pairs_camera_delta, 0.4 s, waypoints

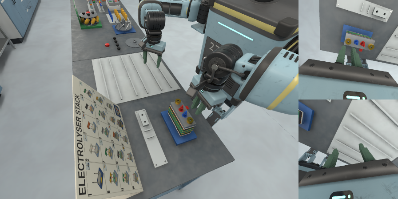R 13 -195 738, -6 65 75, -91 -35 23, 65. L 176 34 514, -7 64 76, -36 -73 58, 18. Base. Camera 619, 6 -64 -76

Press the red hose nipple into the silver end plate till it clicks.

R: position x=+0 y=+0 z=+1 rotation rx=+0.2 ry=-0.5 rz=-0.7 | L: position x=+6 y=+10 z=-14 rotation rx=+0.0 ry=+0.7 rz=+0.0 | base forward=+0 left=+0 turn_left=+0.0
